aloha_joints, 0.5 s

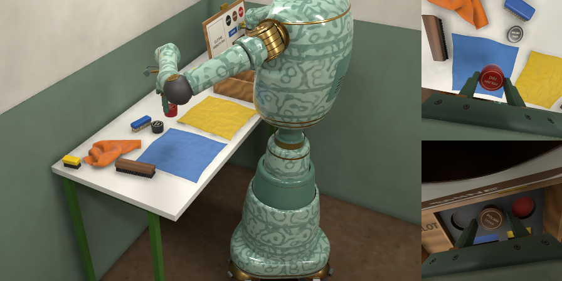R joints 46 70 -66 82 100 -79 35, 405 -499 84, 0 0 -100, 0 -100 0, 64. L joints 63 56 -73 114 105 -108 91, 403 261 182, 0 0 -100, 0 -100 0, 53. Torso joints 421. Base. Camera -457 1519 1075, 39 -72 -57, -88 -48 0
[1.097, 0.971, -1.276, 1.989, 1.832, -1.877, 1.581, 0.48, 0.808, 1.214, -1.158, 1.433, 1.740, -1.382, 0.603, 0.58, 0.421, 0.000, 0.000, 0.000]

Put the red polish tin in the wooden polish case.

[1.113, 0.930, -1.302, 1.999, 1.830, -1.888, 1.716, 0.39, 0.848, 1.335, -1.138, 1.614, 1.807, -1.476, 0.720, 0.58, 0.421, 0.000, 0.000, 0.000]
